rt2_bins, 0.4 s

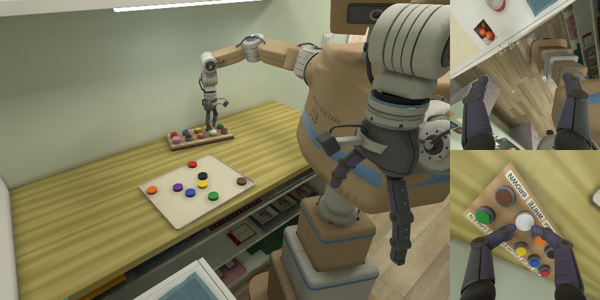R 339 -590 71, 0 0 -100, 51 86 0, 25, tips 0 -24 145, 0 18 145. L 225 340 370, 0 0 -100, 0 -100 0, 126, tips 0 75 146, 0 -74 147. Base. Camera 465 595 661, -13 -84 -52, -98 17 -3

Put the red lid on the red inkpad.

0 151 174 144 120 115 110 158 128 128 128 128 128 128 127 129 128 128 128 128 0 128 128 128 128 128 128 128 128 128
